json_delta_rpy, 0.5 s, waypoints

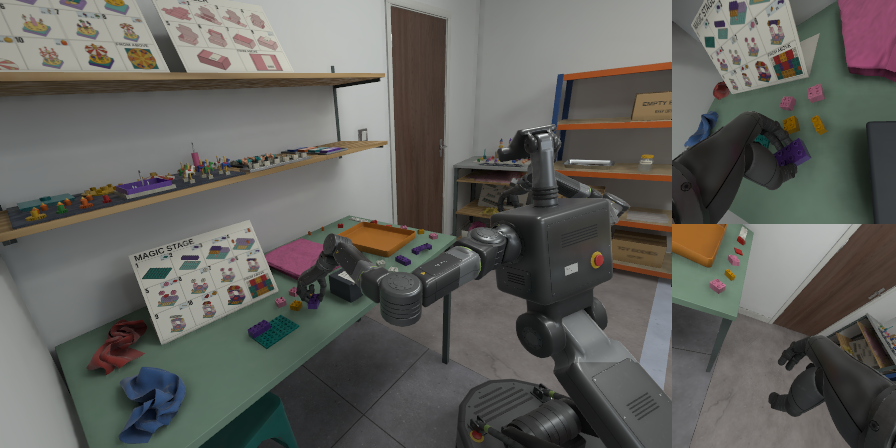R 449 -301 133, 0 0 -100, 100 0 0, 44, tips 15 17 125, 24 76 125, 6 76 125, -10 40 66, -21 39 60. L 363 654 53, 0 -1 -100, -53 -85 1, 25, tips 15 -25 124, 24 -65 126, 5 -66 125, -10 -40 59, -21 -40 53. Base. Camera -554 879 648, 88 -32 -34, -37 -92 -9

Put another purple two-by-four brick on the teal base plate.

{"right": {"position": {"x": 0.3, "y": 0.4, "z": 0.3}, "rotation": {"roll": 0.1, "pitch": 0.0, "yaw": 0.0}, "thumb": {"thumb_x": -0.1, "thumb_y": 0.2, "thumb_z": 0.0}, "index": {"index_x": -0.5, "index_y": -0.3, "index_z": 0.0}, "middle": {"middle_x": 0.0, "middle_y": -0.3, "middle_z": 0.0}, "ring": {"ring_x": -0.1, "ring_y": 0.0, "ring_z": 0.0}, "little": {"little_x": 0.4, "little_y": 0.5, "little_z": -0.3}}, "left": {"position": {"x": 5.9, "y": 89.1, "z": 10.2}, "rotation": {"roll": -0.1, "pitch": -0.8, "yaw": -21.5}, "grip": 0.11, "thumb": {"thumb_x": 3.5, "thumb_y": -32.7, "thumb_z": -12.8}, "index": {"index_x": -3.6, "index_y": 18.0, "index_z": -6.2}, "middle": {"middle_x": -0.4, "middle_y": 16.0, "middle_z": -6.8}, "ring": {"ring_x": 0.0, "ring_y": -1.4, "ring_z": -2.2}, "little": {"little_x": 0.1, "little_y": -0.7, "little_z": -1.1}}, "base": {"forward": 0.0, "left": -0.2, "turn_left": 0.0}}
